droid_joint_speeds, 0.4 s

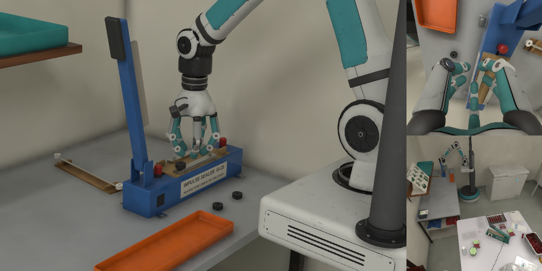R joints 2 18 116 0 47 36, 526 -16 939, 0 0 -100, 79 -61 0, 35, tips 0 -26 147, 25 -9 147, 15 21 147, -15 21 147, -24 -8 146. Torso joints 650. Base. Camera -454 1107 1498, 61 -72 -33, -75 -66 5

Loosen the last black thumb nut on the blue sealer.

[-0.03, 0.11, -0.19, 0.01, 0.07, 0.29, 0.78, 0.000, 0.000, 0.000, 0.000, 0.000, 0.000, 0.000, 0.000, 0.000, 0.000, 0.000, 0.000, 0.000, 0.000, 0.000, 0.000, 0.000, 0.000, 0.000]
